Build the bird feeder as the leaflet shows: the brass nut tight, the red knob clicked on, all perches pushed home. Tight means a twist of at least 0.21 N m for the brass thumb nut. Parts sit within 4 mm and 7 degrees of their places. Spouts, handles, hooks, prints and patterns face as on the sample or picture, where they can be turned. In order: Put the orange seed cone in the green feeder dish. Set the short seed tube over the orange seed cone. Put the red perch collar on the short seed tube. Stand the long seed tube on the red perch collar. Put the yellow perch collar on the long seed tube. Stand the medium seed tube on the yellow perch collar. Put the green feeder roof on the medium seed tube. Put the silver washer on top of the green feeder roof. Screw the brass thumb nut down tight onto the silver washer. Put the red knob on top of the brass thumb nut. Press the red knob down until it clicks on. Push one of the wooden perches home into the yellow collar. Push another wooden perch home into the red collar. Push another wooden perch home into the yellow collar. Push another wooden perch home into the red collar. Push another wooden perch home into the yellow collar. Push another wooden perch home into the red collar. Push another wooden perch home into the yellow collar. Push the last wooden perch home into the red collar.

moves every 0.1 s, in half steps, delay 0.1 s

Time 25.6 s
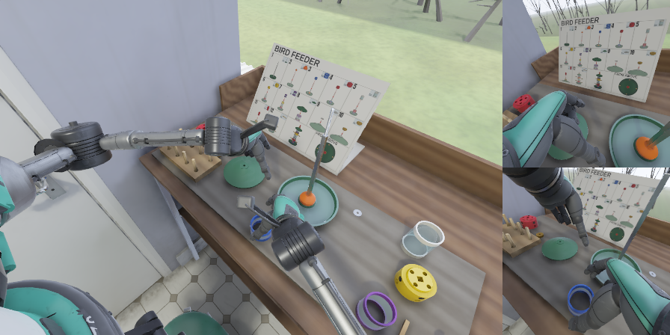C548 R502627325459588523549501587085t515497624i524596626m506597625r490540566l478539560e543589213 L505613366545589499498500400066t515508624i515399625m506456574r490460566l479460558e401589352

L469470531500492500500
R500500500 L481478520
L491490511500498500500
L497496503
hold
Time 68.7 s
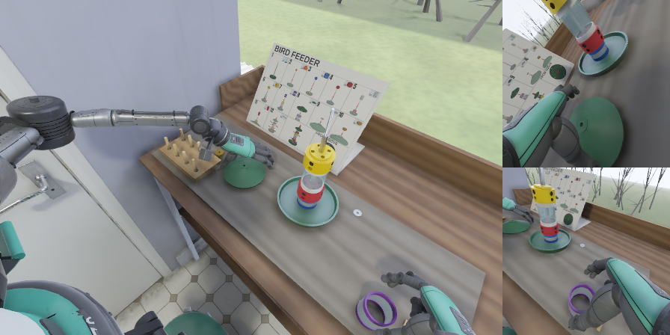C548 R557624276459588523549500587081t515499625i524594625m506595625r490540566l478539560e536565166 L490639378502600506400502497096t515536606i521371607m504369608r487370604l469375583e385575356

R499538501t500503500i500495500m500495500
R499532501t500503500i500495500m500495500
R500520500t500503500i500495500m500495500
R500510500t500503500i500495500m500495500
Rt500503500i500495500m500495500
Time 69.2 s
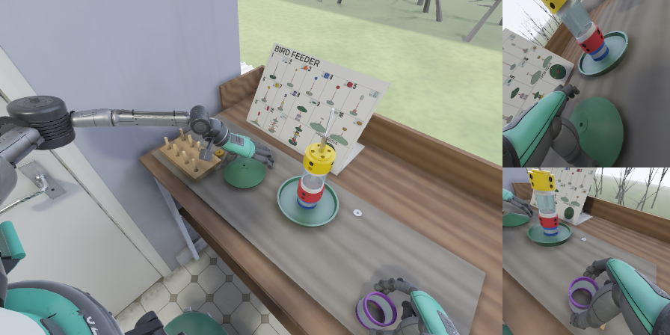C548 R557631277458588522548501588068t515503625i524587625m506587625r490540566l478539560e537568168 L490639378502600506400502497096t515536606i521371607m504369608r487370604l469375583e385575356

Rt500503500i500495500m500495500
Rt500503500i500495500m500495500
Rt500503500i500495500m500495500
Rt500503500i500495500m500495500
Rt500504500i500495500m500495500
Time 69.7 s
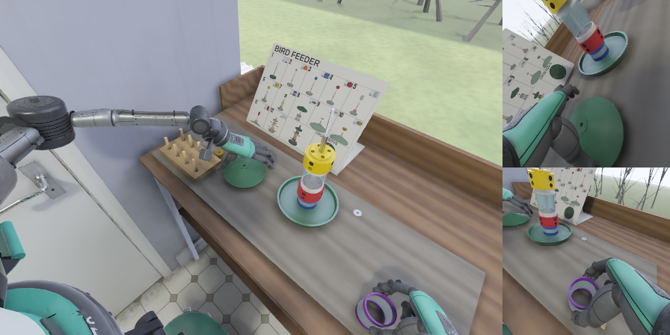C548 R557632277458588522548501587057t515508625i523579625m506580625r490540566l478539560e537568168 L490639378502600506400502497096t515536606i521371607m504369608r487370604l469375583e385575356

Ri500495500m500495500
Ri500499500m500498500
Rt500512499i500496499m500495498r500501498l501501498
Rt501521498i499492499m500492498r500500497
Rt501523497i499490498m500490497l501500497
Rt502523497i499488498m500488497r500500497l501500497
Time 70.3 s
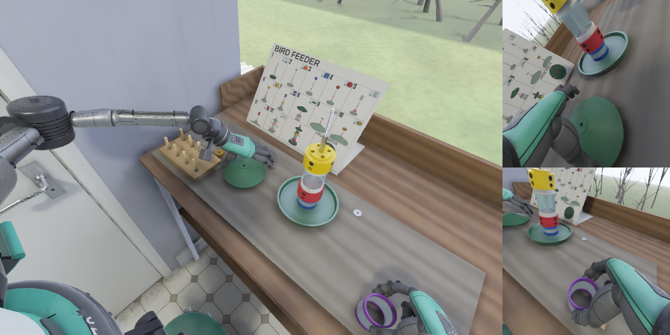C548 R557632277458588522548501587052t515510625i524577625m506577625r490540564l479540558e537568168 L490639378502600506400502497096t515536606i521371607m504369608r487370604l469375583e385575356

Rt502523497i499487498m499487497r500500497
R500498500r500500497l500500498
R500492500r500500497l500500498
R498482504
R495462513t501524497r500501497l500501498
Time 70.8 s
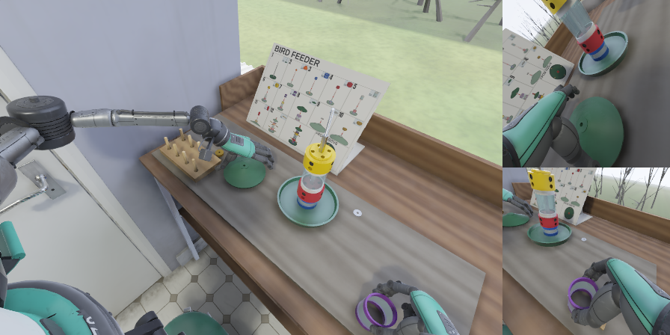C548 R557631277458588522548501587051t515510625i524576625m506576625r490540560l479539554e537568168 L490639378502600506400502497096t515536606i521371607m504369608r487370604l469375583e385575356

R490444522
R486424538
R479414549501500501500r499501499l500501498
R480408556e520494533
R477406558
